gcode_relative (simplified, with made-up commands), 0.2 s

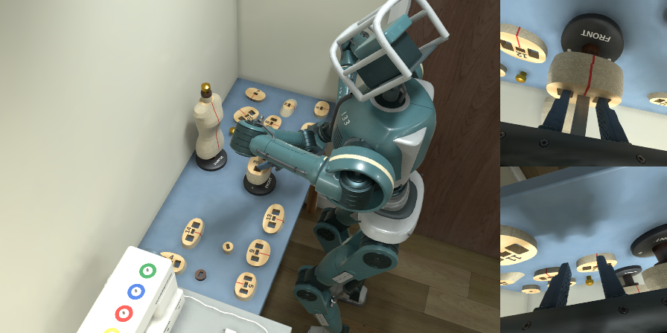R 292 -208 67, 64 -1 -77, 1 100 0, 38. L 377 -49 123, 65 -1 -76, 1 100 0, 38. Base. Camera 10 1082 1567, 22 -59 -78, -94 -35 0

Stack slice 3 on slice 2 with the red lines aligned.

T2 G91 G1 X-20.4 Y8.3 Z20.3 A0.0 B0.0 C0.0 S37.7
